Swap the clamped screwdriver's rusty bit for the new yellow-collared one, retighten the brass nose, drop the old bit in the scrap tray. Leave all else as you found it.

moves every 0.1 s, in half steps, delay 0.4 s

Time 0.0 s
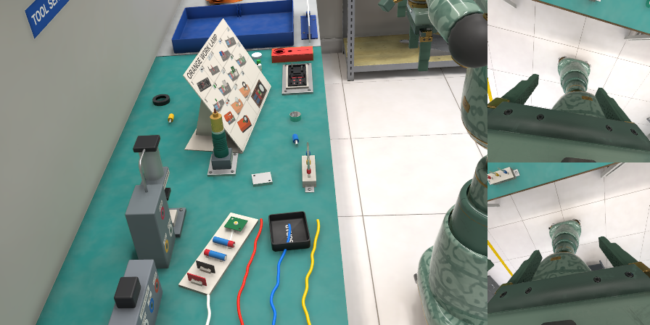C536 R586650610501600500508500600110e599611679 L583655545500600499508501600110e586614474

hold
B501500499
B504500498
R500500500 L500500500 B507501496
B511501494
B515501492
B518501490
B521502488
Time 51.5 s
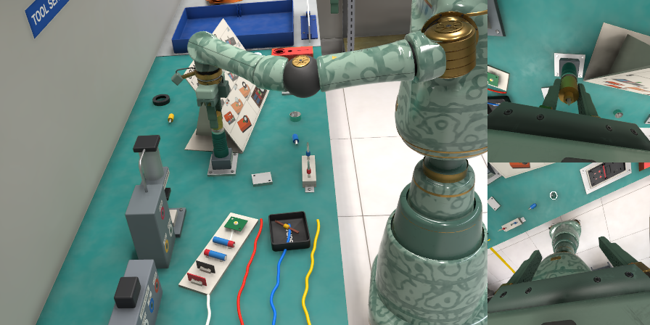C536 R548650627501600500525500597110e573611692 L458700570500600500525500597031e514649524

L502506500500504500500
L502504500500526500500
L502504500500554500500
L502506500500582500500
L502506500500600498500
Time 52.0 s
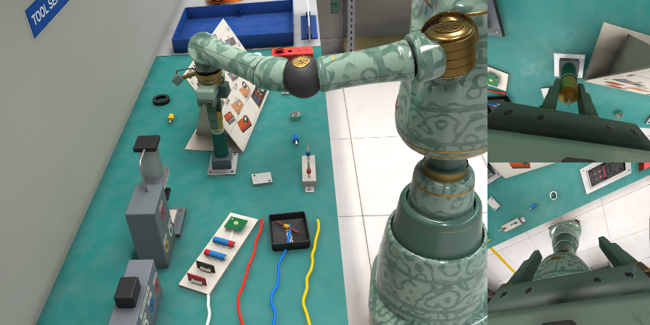C536 R548650627501600500525500597110e573611692 L458701570500600500526500597031e514650524

L502504500500608498500
L502504498500612498500
L502504498500612498500
L502504498500610498500
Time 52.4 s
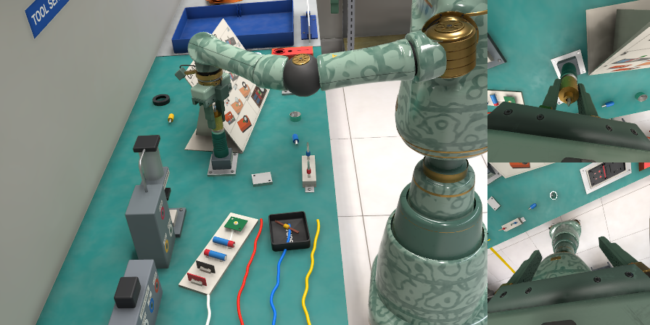C536 R548650627501600500525500597110e573611692 L458701570500600500573500568031e514648524

L502504500500612498500
L502504500500612498500
L502504500500612498500
L502504498500612498500
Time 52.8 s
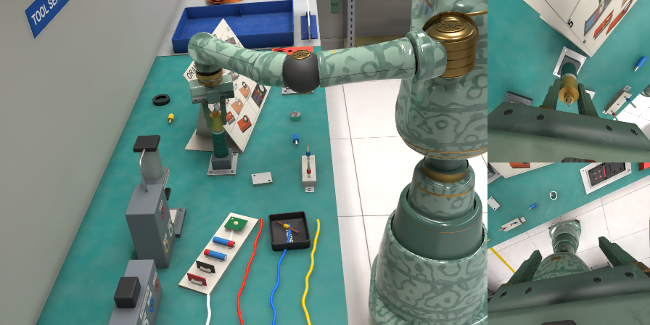C536 R548650627501600500525500597110e573611692 L458701570500600500600500502031e514646523

L502504498498610498500
L502504500498610498500
L502504500498612498500
L502504500498610498500
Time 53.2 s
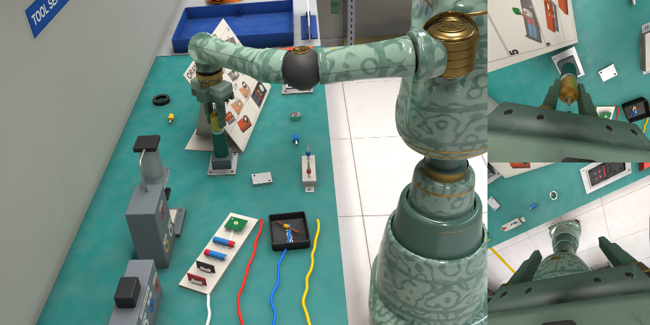C536 R548650627501600500525500597110e573611692 L458701570499600500568501427031e514644523

L502504500498610498500
L502504500498612498500
L502504500498612498500
L502504500498612498500
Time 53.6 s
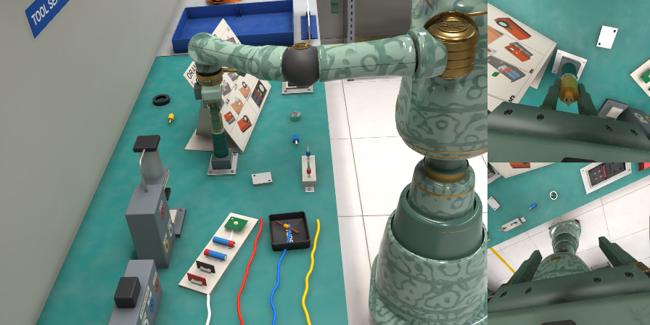C536 R548650627501600500525500597110e573611692 L458701570499600501482501402031e514642523

L502504500498610498500
L502504500498612500500
L502504500498612500500
L502504500498610500500
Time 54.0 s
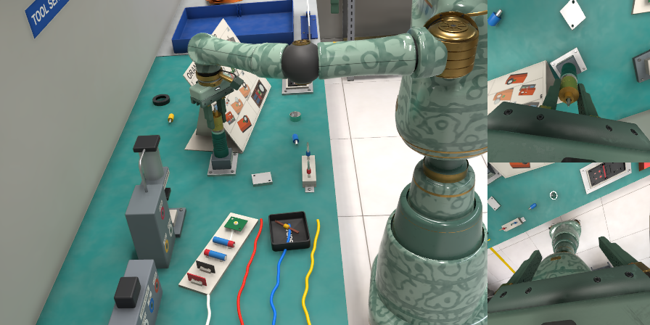C536 R548650627501600500525500597110e573611692 L458701570500600501421500439031e514640523

L502504500498612500500
L502504500498610500500
L502504500498612500500
L502504500498610500500
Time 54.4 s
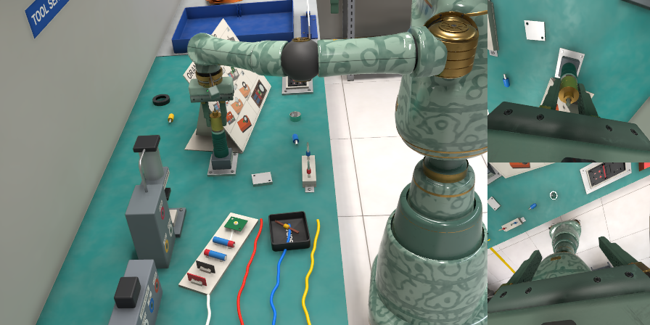C536 R548650627501600500525500597110e573611692 L458701570500600501404500528031e514639524

L502504500498592500500
L502504500500570500500
L502504500500538500500
L502504500498514500500
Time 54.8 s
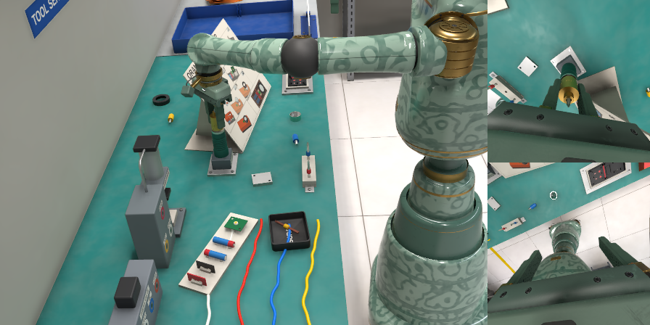C536 R548650627501600500525500597110e573611692 L458701570500600501447500585031e514638524

hold
hold
L502504500500496500516
L502504500500490500500
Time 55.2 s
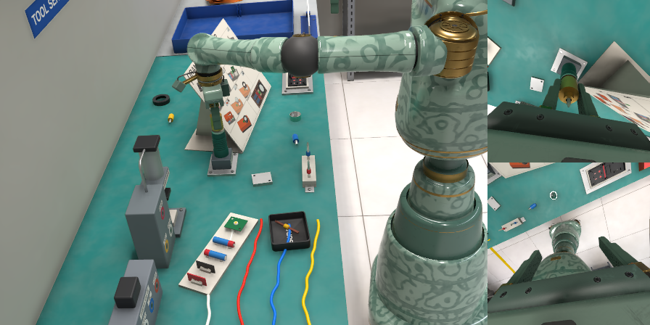C536 R548650627501600500525500597110e573611692 L458701570500600500486500599031e514637525

L502502500498472500500e502510498
L500498500498450500500
L500498500500422502500
L502500500500402502500
L500500498500394500500
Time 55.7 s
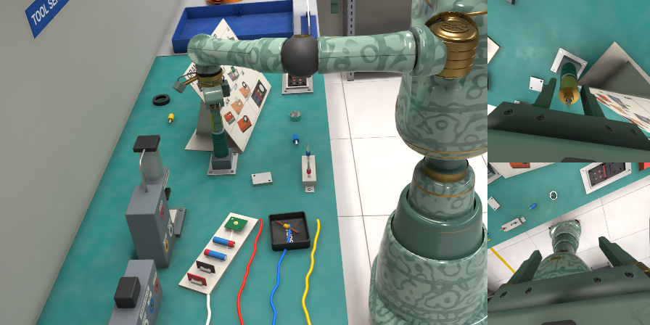C536 R548650627501600500525500597110e573611692 L458702570500600500481500598047e514638524

L500498500500390500500
L502498500500390502500
L502498500500390502500
L502498500500392500500
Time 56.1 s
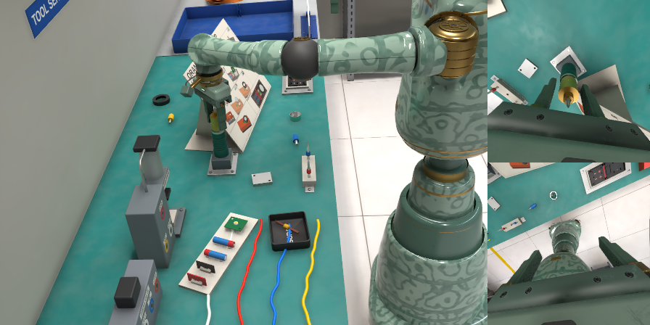C536 R548650627501600500525500597110e573611692 L458702570500600500434500575047e514639524

L500498498500390500500
L500500500500390500500
L502500500500392500500
L502498500498390502500
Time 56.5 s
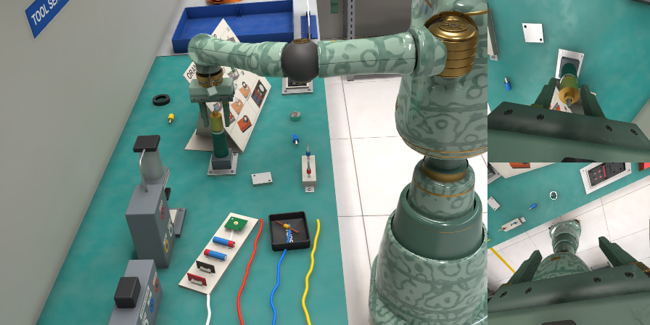C536 R548650627501600500525500597110e573611692 L458702570500600500400500492047e514640524

L502498498498388502500
L500498500500392500500
L500500500500390500500
L502500500500390502500
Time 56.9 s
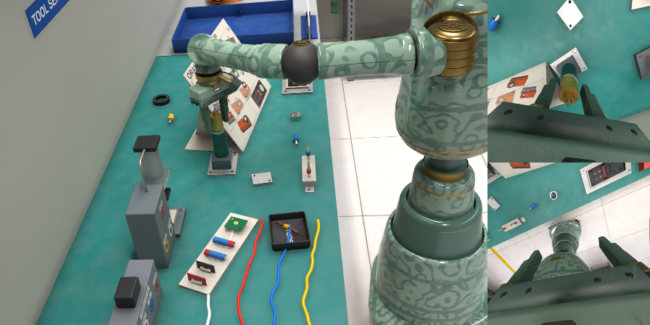C536 R548650627501600500525500597110e573611692 L458702570500600500439500421047e514641524

L502498500500390502500
L500498498500392500500
L500498498500392500500e500516502
L502500500500390500500
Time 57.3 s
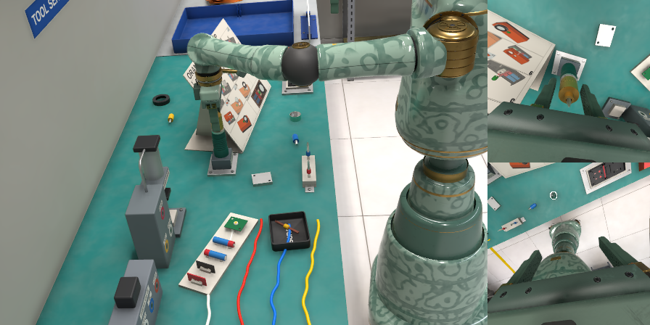C536 R548650627501600500525500597110e573611692 L458702570500600500518500402047e514643524

L502500500498390500500
L502498500498390500500
L502498500500390502500
L500500500500390502500
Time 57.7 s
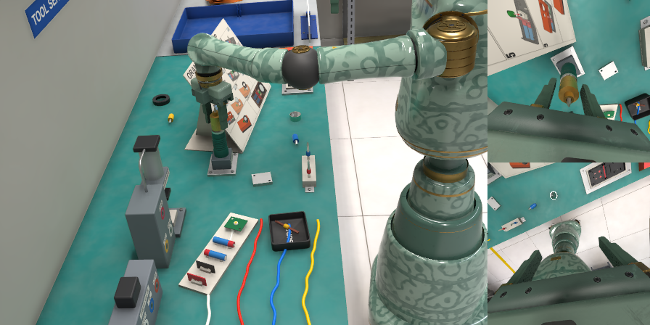C536 R548650627501600500525500597110e573611692 L458701570500600500585500447047e514645523

L500498498500390500500
L502498500500392500500
L502500500500394500500
L502500500500414500500
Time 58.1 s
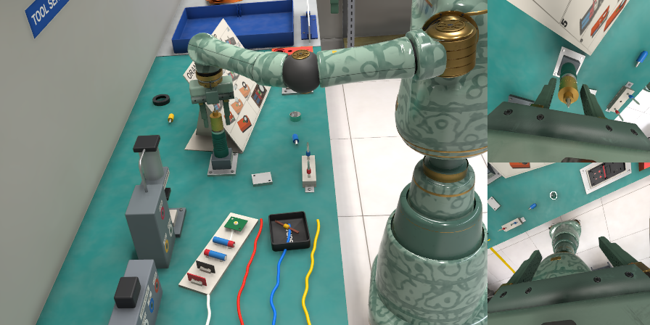C536 R548650627501600500525500597110e573611692 L458701570500600500596500527047e514647524

L500498500498438502460
L502498500500462500460
L502500500500486500468
L502500500500520500500
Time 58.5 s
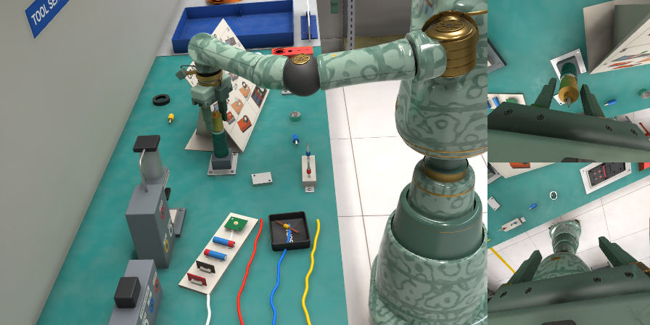C536 R548650627501600500525500597110e573611692 L458701570500600500555500584047e514649524

L502500500500554500500
L502500500500582500500
L502500500500602500500
L502500500500610498500
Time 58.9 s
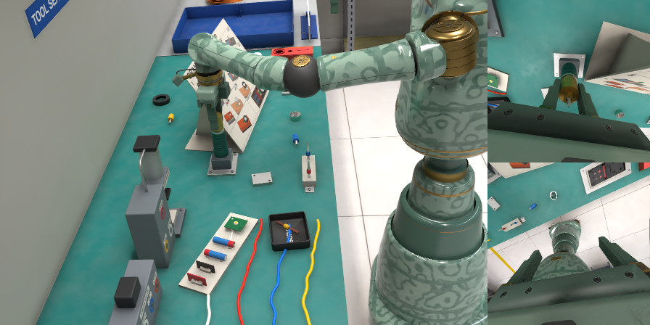C536 R548650627501600500525500597110e573611692 L458701570500600500528500596031e514649524

L502500500500608498500
L502500500500610498500
L502500500500608498500
L502500500500610498500
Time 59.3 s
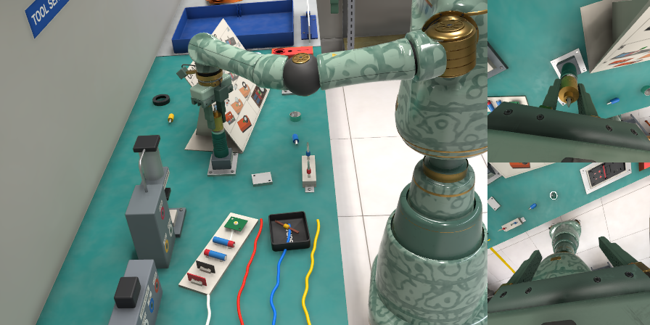C536 R548650627501600500525500597110e573611692 L458701570500600500581500559031e514647524

L502500500500610498500
L502500500500610498500
L502500500498610498500
L502500500498608498500
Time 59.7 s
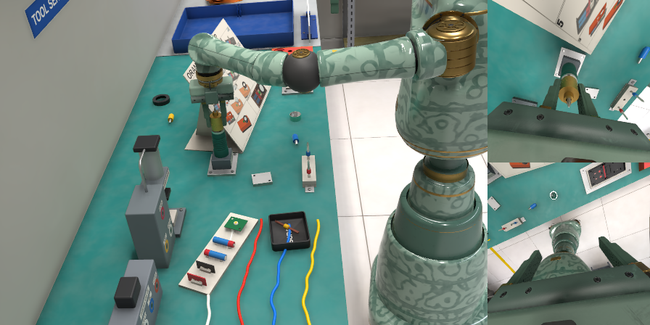C536 R548650627501600500525500597110e573611692 L458701570499600500600501490031e514645523

L502500500498608498500
L502500500498610498500
L502500500498610498500
L502500500498608498500
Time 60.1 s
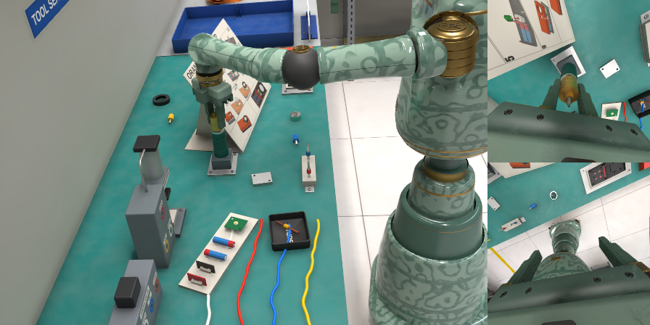C536 R548650627501600500525500597110e573611692 L458702570499600500560501420031e514643523

L502500500498610498500e502500504
L502500500498610498500
L502500500498610500500
L502500500498610500500
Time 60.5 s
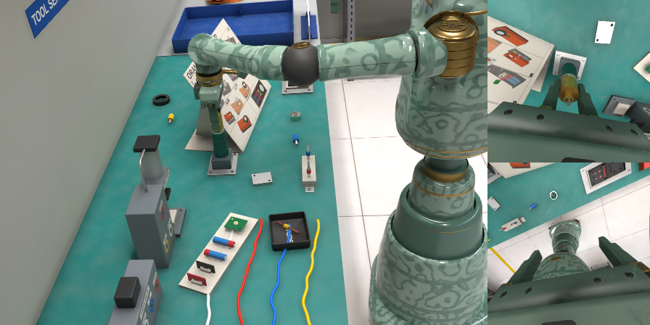C536 R548650627501600500525500597110e573611692 L458702570500600501471501404031e514641523

L502500500498612500500
L502500500498612500500
L502500500498612500500
L502500500500610500500
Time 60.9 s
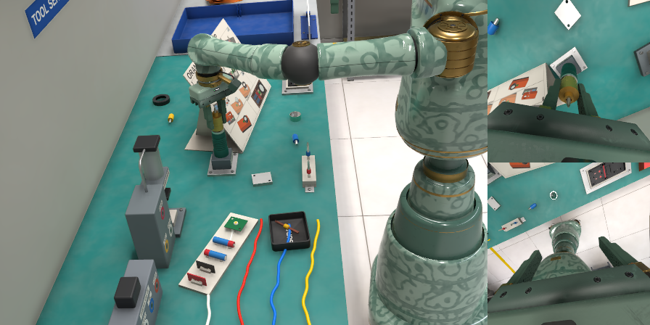C536 R548650627501600500525500597110e573611692 L458702570500600501410500457031e514640524

L502500500500608500500
L502500500500610500500
L502500500500606500500
L502500500500590500500
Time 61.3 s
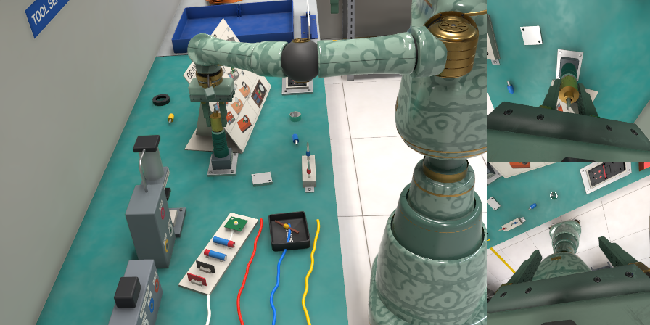C536 R548650627501600500525500597110e573611692 L458702570500600500408500538031e514639524

L502500500500568500500
L502500500500538500500
hold
hold
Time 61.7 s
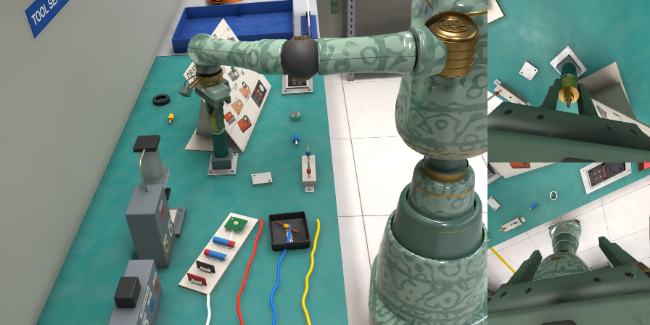C536 R548650627501600500525500597110e573611692 L458702570500600500464500593031e514638524

hold
L502500500500496500516
L502500500500488500500
L500500500500468500500
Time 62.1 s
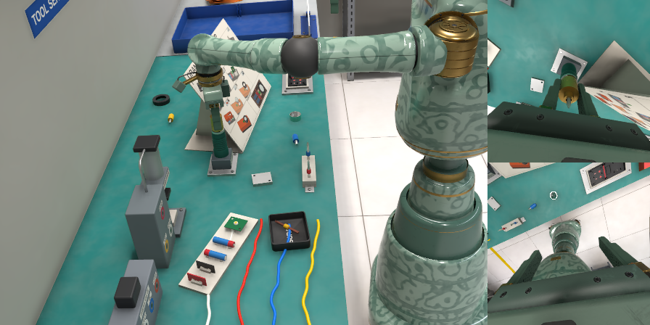C536 R548650627501600500525500597110e573611692 L458702570500600500487500599031e514638524

L500498500500444500500
L500498500500418500500
L500498500500400500500
L502500498498392500500
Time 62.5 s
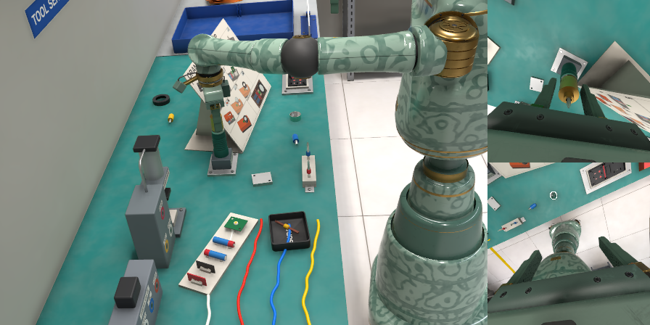C536 R548650627501600500525500597110e573611692 L458702570500600500483500599047e514638524

L502500498498390500500
L500500500500390502500
L500498500500390502500e500512494
L502498500500390502500
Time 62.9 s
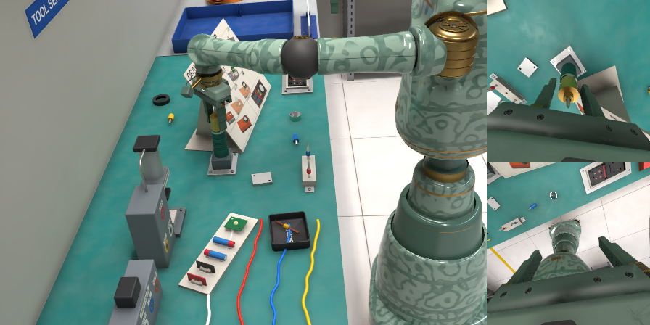C536 R548650627501600500525500597110e573611692 L458702570500600500425500567047e514639525

L502500500500390500500
L500500498500390500500
L500498500500390502500
L502498500500390502500
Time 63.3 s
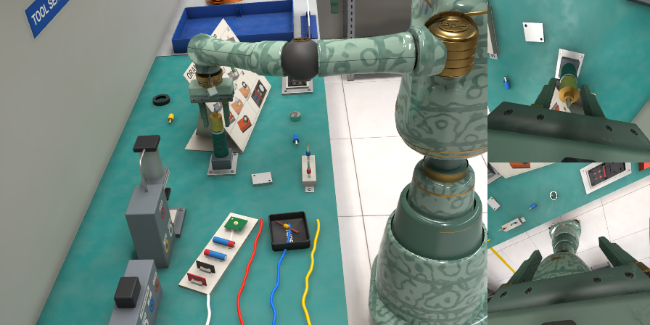C536 R548650627501600500525500597110e573611692 L458702570500600500401500489047e514640524

L502500498500390500500
L500500498500390500500
L500500500498390500500
L502498500498390500500
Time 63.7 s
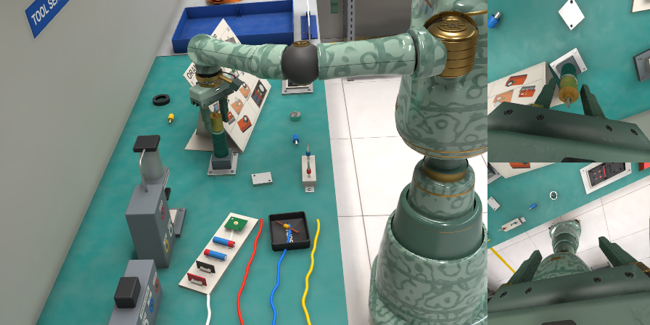C536 R548650627501600500525500597110e573611692 L458702570500600500433500426047e514641524

L502498500500390502500
L502498500500390502500
L500500498500390500500
L500500500500390500500
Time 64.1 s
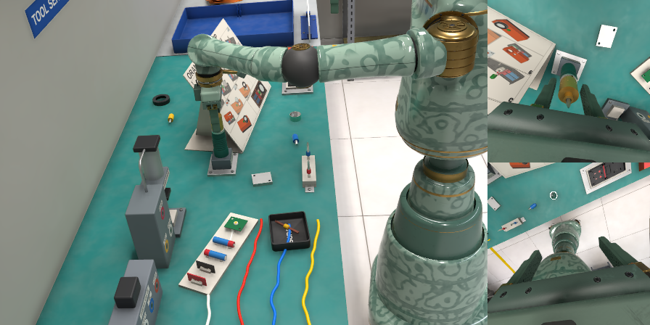C536 R548650627501600500525500597110e573611692 L458702570500600500521500402047e514643524

L502500500500390500500
L502498500500390500500
L502498500500388500500
L500500500498390500500e504516504
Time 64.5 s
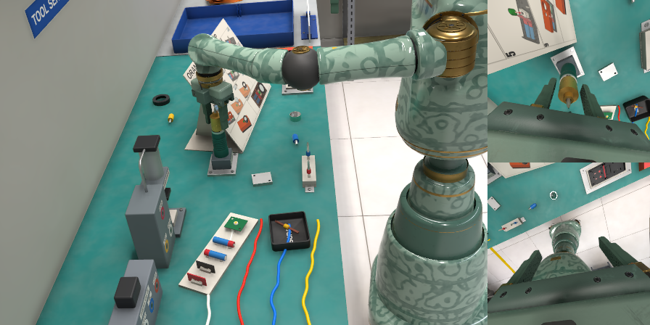C536 R548650627501600500525500597110e573611692 L458702570500600500580500440047e514644523

L500500500498394500500
L502500500500410502500
L502500500500432502478
L500498498500460500500
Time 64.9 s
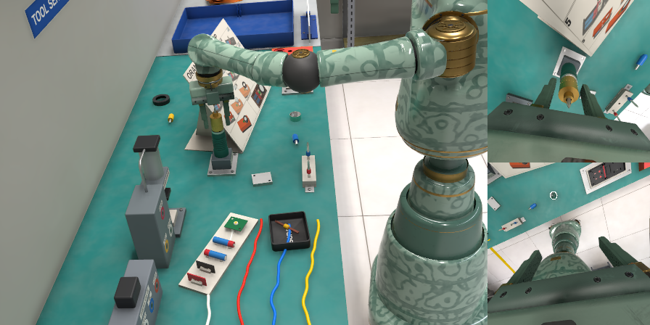C536 R548650627501600500525500597110e573611692 L458702570500600500595500530047e514647524

hold
L502498500500516500500
L502498500500546500500
L502498500500576500493
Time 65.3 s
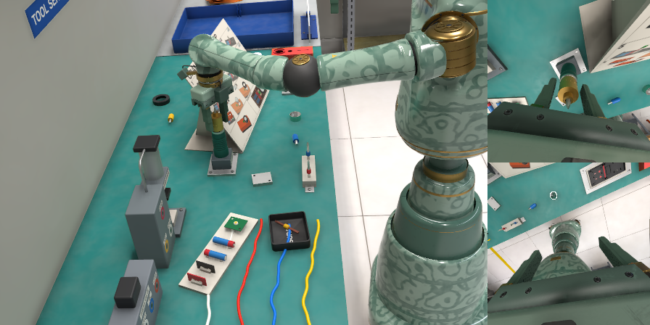C536 R548650627501600500525500597110e573611692 L458702570500600500564500577038e514649524

L502498500500596500504
L502498500500606498500
L502498500500606498500
L502498500500608498500
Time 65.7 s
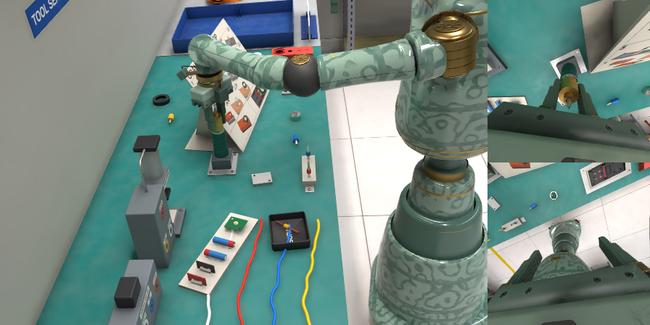C536 R548650627501600500525500597110e573611692 L458702570500600500571500571031e514648524

L502498500500606498500
L502498500500606498500
L502498500500608498500
L502498500500610498500
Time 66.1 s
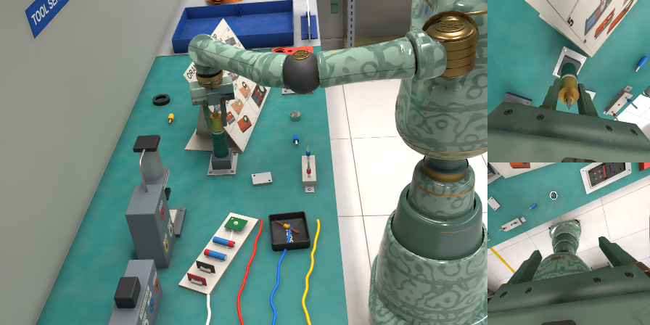C536 R548650627501600500525500597110e573611692 L458702570500600500600500492031e514646523

L502498500500608498500
L502498500498606498500
L502498500498606498500
L502498500498608498500
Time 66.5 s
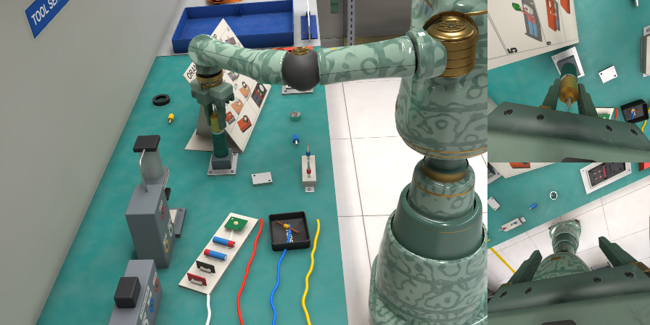C536 R548650627501600500525500597110e573611692 L458702570499600500570501429031e514644523

L502500500498608498500
L502500500498608500500
L502500500500608500500
L502500500500606500500
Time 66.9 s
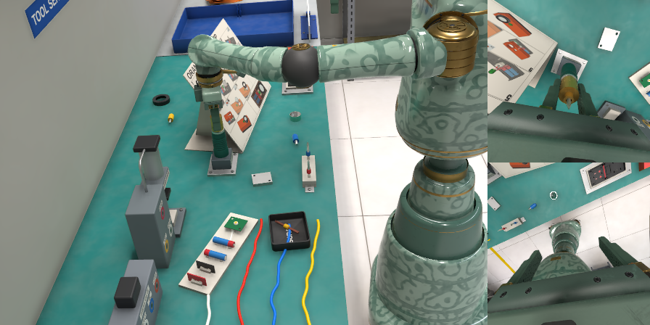C536 R548650627501600500525500597110e573611692 L458702570500600500497500400031e514642523

L502500500500606500500
L502500500500606500500
L502500500500608500500
L502500500500608500500
